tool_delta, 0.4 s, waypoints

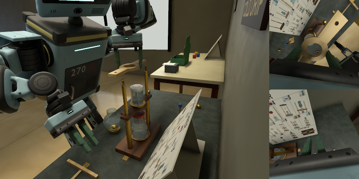R -147 298 322, 56 77 -32, -51 1 -86, 18. L -31 144 591, 0 100 0, -99 0 13, 78. Base. Camera 519, -3 39 92, 100 7 0

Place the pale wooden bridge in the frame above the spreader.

R500500500500499499500 L499477508500500500490 B500500500
